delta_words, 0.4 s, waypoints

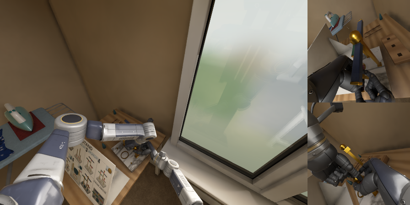R -110 672 381, -99 12 5, 5 0 100, 13, tips 14 26 124, 15 65 125, 6 45 62, -10 43 56, -22 42 51. L -114 667 383, 7 100 -2, 95 -7 -30, 12, tips 15 -29 124, 16 -66 125, 7 -45 63, -10 -43 56, -22 -42 51. Base. Head 4 39. Camera 1543, 0 63 77, 100 0 0

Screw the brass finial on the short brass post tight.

R right 0 tipaway 0 open 9t502494500i500507500m500498508r500499504l500499503 L right 0 tipaway 0 open 9t499507500i499494500m500502508r500502507l500501504
